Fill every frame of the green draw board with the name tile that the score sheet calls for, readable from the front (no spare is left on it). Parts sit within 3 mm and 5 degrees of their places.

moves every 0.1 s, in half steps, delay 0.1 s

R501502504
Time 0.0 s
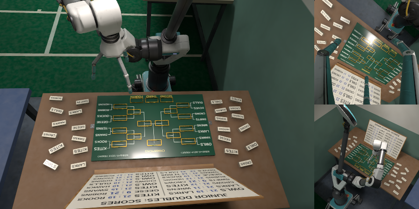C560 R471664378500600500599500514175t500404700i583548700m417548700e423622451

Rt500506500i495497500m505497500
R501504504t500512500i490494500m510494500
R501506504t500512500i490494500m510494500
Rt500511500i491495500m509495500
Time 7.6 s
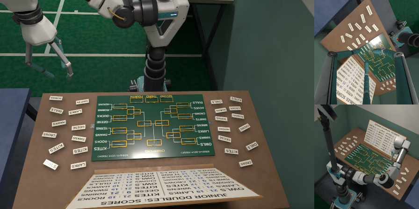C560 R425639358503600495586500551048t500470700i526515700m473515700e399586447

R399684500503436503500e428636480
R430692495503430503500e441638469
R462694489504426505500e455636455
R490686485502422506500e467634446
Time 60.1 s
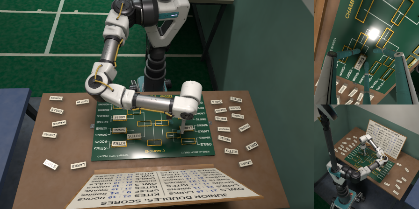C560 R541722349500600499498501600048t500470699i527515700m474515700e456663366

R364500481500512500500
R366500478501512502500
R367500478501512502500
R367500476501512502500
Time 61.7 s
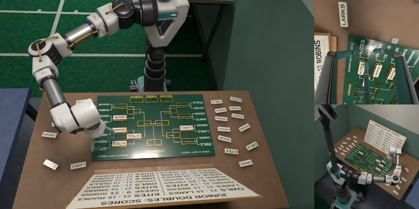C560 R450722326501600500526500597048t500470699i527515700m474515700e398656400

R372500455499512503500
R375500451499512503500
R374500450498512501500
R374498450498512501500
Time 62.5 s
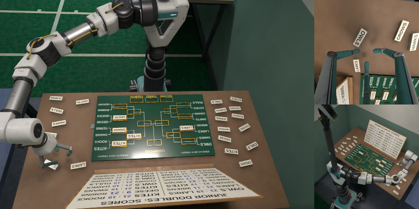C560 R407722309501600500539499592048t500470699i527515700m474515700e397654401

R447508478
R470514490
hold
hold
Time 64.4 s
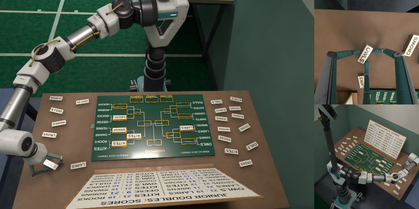C560 R398732303500600500542500591048t500470699i527515700m474515700e402657396

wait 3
Rt500505500i495497500m505497500
Rt500511500i490494500m510494500
Rt500512500i489494500m511494500
Rt500511500i490494500m509494500
Rt500503498i497497498m503497498
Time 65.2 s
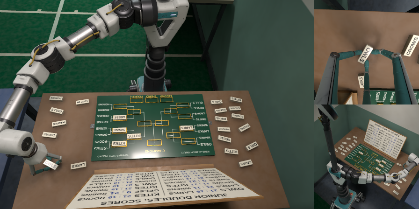C560 R398732303500600500542500591032t500477700i519511700m482511700e402657396

Rt500505497i495495496m506494496
R501494504m505494496
R503482503t500511498i493493498m507493498
R507466508500494500500i495493499m504494499
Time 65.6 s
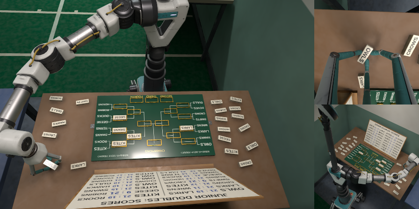C560 R398732303500600500542500591027t500477699i515510698m485510698e402657396

R517452517500484500500
R534450534500462500500
R557458553500438500500t500510497i497492498m503493498
R574474570500420500500
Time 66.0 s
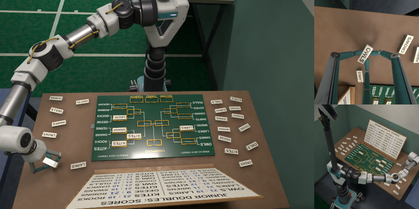C560 R400725305500600500534500594026t500478700i515510699m486510699e400655398

R583488578502410499500
R586496581501406497500m502493499
R587500582501404497500
R587500582501404497500
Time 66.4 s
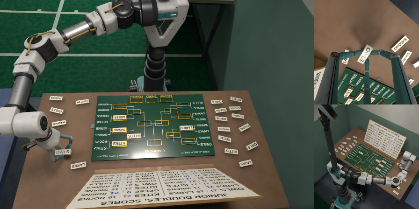C560 R413722317499600500486500599026t500478700i515510699m486510699e393653407

R587500582502404499500
R586500581502404499500
R586500581502404499500
R586500581503404497500
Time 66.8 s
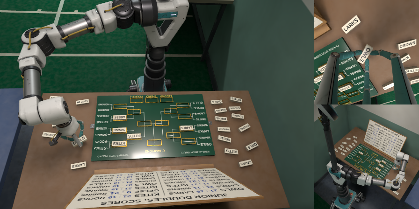C560 R427722330499600500435500576026t500478700i515510699m486510699e389653413

R586500581503404497500e497496503
R586500581502404499500
R586500581502404499500
R587500582502404499500
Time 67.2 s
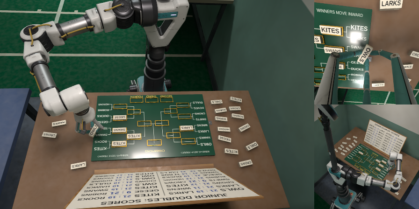C560 R442722343500600500404500529026t500478700i515510699m486510699e387651416

R586500581501404497500
R586500581501404497500
R586500581501406497500
R586500581502406499500
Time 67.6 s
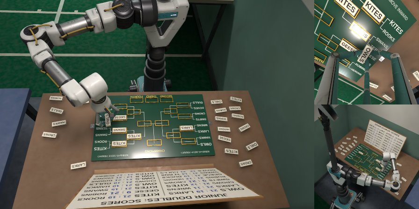C560 R456722357500600500404500473026t500478700i515510699m486510699e387652416

R586500581502404499500
R586500581502404499500
R586500581502404499500
R586500581502406499500e540516442
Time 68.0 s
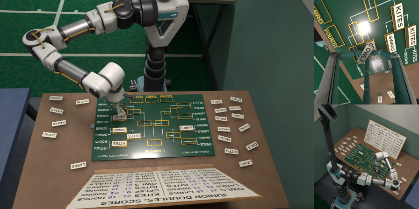C560 R470722370500600501433500426026t500478700i515510699m486510699e391654410

R584500579502408499500
R576500571502416499500
R565502563502428499500
R549506545501448497500
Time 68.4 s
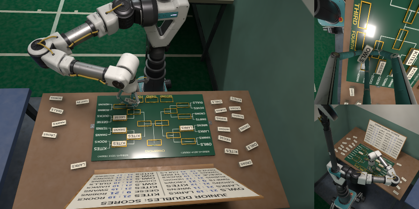C560 R484722383499600501480501402026t500478700i515510699m486510699e398657400

R530512529502468499500
R515514516
R505512507502494499500
hold
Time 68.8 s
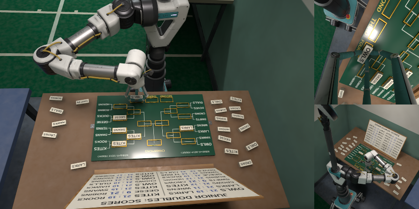C560 R490723388499600501505501400026t500478700i515510699m486510699e403659395

R501502502
hold
hold
hold
hold
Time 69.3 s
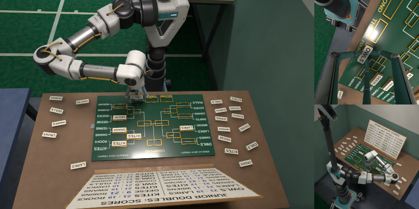C560 R490724388500600502505502400026t500478700i515510699m486510699e402659396

R503510503498500501500
R503518501499498503500
R503522501499498503500
R503518501
R503516501
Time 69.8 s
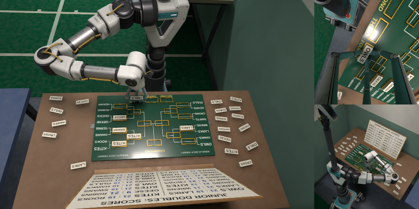C560 R490726388499600502506502400026t500478700i515510699m486510699e403660395

R501514504
R501510504
Rt500511497i498493499m502492499
hold
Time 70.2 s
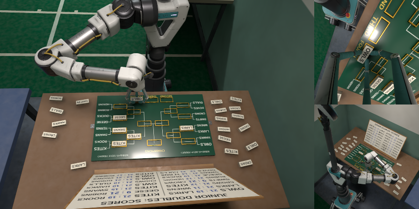C560 R490728388499600501506501400026t500478700i515510699m485510699e403661395

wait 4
R503504503t500506499i499496500m501496499
Rt500499500i500500501m501500500
Ri501500500m499500500
Rt500499500i502501500m498501500
Rt500499500i503501500m497501500
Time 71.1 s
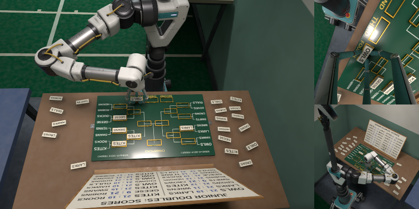C560 R490729388499600501506501400028t500475700i515510699m485510699e403661395

Rt500498500i504501500m497502501
Rt500491499i511505500m488506500
Rt500493499i513506500m486507500
Rt500497500i512506501m486507500
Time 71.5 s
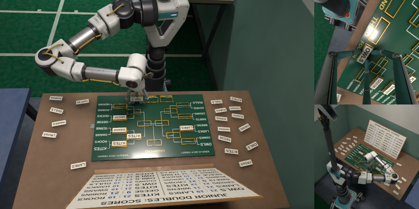C560 R491729388499600501506501400042t500469699i522514699m478513699e403661395

Rt500502500i503501500m497502500
Ri498499500m502499500
Rt500501500i497498500m504498500
hold
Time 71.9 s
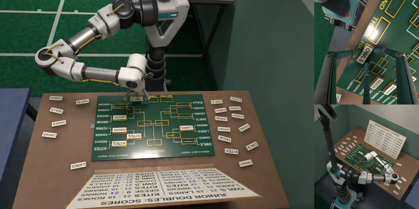C560 R491729388499600501506501400051t500470699i528516699m472516699e403661395

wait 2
R501490502
R499478503500502500500
R487466501498514501500
R470464499498532501500
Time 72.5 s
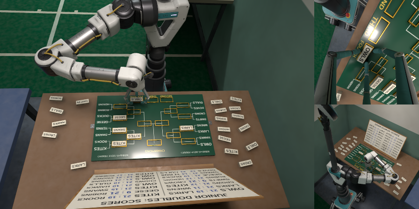C560 R490727388499600501506501400048t500470699i527515699m473516699e403661395

R442472494498556501500
R419484490500578500500
R405494487500590500500
R401498486498596501500
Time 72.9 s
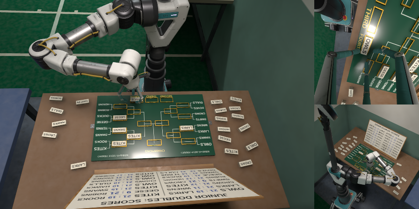C560 R482722387499600501479501402048t500470699i527515699m473516699e395657403

R399500487498598501500
R399500487498598501500
R399500487498598501500
R399500487499598503500
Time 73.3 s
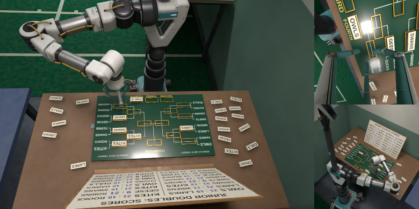C560 R465722384500600501430500429048t500470699i527515699m473516699e384650422

R401500486499598503500
R401500486498596501500
R399500487498596501500e485476572
R400500489498596501500
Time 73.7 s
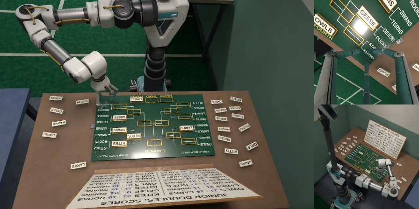C560 R448722382499600501402500479048t500470699i527515699m473516699e379643439

R400500489498598501500
R399502487500598500500
R399500487500598500500
R399500487498596501500
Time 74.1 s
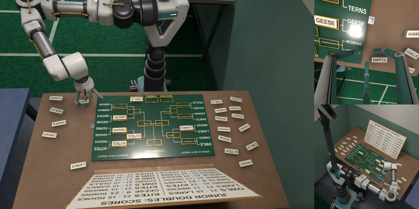C560 R431722379500600501406500535048t500470699i527515699m473516699e377639452

R399500487499596503500
R399500487499596503500e499500515
R399500487498598501500
R399500487498598501500
